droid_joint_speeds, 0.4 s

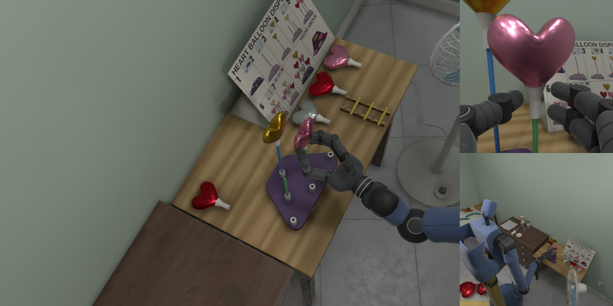R joints -5 23 -28 98 40 -6 111, 784 -322 179, 98 -19 -1, -19 -98 -5, 31, tips 0 -27 176, 15 27 178, -15 25 177. Torso joints 923. Base. Camera 434 237 1526, 35 -29 -89, -83 -54 -16

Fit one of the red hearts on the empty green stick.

[-0.04, 0.00, 0.00, 0.04, 0.01, 0.01, -0.01, 0.78, 0.000, 0.000, 0.000, 0.000, 0.000, 0.000, 0.000, 0.000, 0.000, 0.000, 0.000, 0.000, 0.000]
